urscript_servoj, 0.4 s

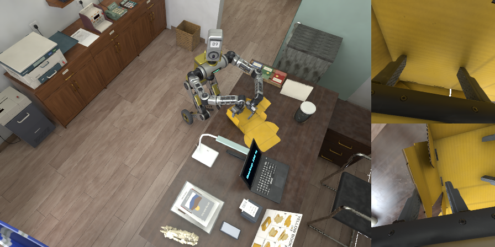R joints 99 19 -82 65 91 -106 48, 537 -122 893, -1 -5 -100, 2 100 -5, 44. L joints 80 22 -77 70 100 -74 -49, 539 21 778, -2 -51 -86, 100 -3 0, 94. Torso joints 231. Base. Camera 1159 -1086 2540, -42 29 -86, 58 82 0
servoj([1.7257, 0.3326, -1.4283, 1.1320, 1.5916, -1.8522, 0.8323]) # right
rq_move(152) # right
servoj([1.3879, 0.3895, -1.3463, 1.2131, 1.7492, -1.2910, -0.8487]) # left
rq_move(37) # left
set_torso([0.231])
set_base([0.000, 0.000, 0.0000])

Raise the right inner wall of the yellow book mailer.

servoj([1.7995, 0.2745, -1.5067, 1.0032, 1.5966, -1.8101, 0.4044]) # right
rq_move(16) # right
servoj([1.3701, 0.3802, -1.3593, 1.2069, 1.7346, -1.2725, -0.8527]) # left
set_base([0.000, 0.000, -0.0002])
